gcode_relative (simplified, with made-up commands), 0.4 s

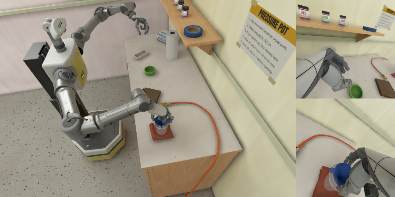R 649 -490 128, 0 0 -100, 97 -26 0, 73, tips 12 8 134, 26 96 136, 7 97 135, -11 47 60. L 610 222 299, 0 -71 -71, -100 0 0, 26, tips 15 -30 134, 26 -71 135, 7 -72 135, -11 -43 71. Camera 572 -1055 984, 1 65 -76, 99 -10 -7

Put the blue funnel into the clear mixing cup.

T1 G91 G1 X-0.3 Y-0.2 Z-10.0 A0.0 B0.0 C0.0 S57.4
T2 G91 G1 X0.0 Y0.0 Z0.0 A0.0 B0.0 C0.0 S25.8
